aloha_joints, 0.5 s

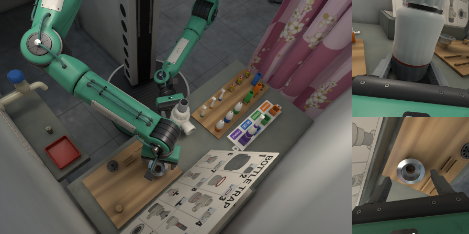R joints 57 41 -73 73 67 -78 72, 661 -333 886, 0 -1 -100, -65 -76 1, 84. L joints 12 -8 -63 62 -91 -47 108, 538 -175 820, 97 -24 -9, -24 -97 1, 71. Torso joints 786. Base. Camera 887 -514 1696, -37 34 -86, 52 85 11
[0.207, -0.131, -1.094, 1.077, -1.584, -0.822, 1.881, 0.64, 0.999, 0.713, -1.274, 1.276, 1.172, -1.365, 1.249, 0.76, 0.786, 0.000, 0.000, 0.000]

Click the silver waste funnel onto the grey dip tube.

[0.208, -0.131, -1.094, 1.075, -1.584, -0.822, 1.885, 0.59, 0.976, 0.686, -1.308, 1.217, 1.167, -1.299, 1.236, 0.76, 0.787, 0.000, 0.000, 0.000]
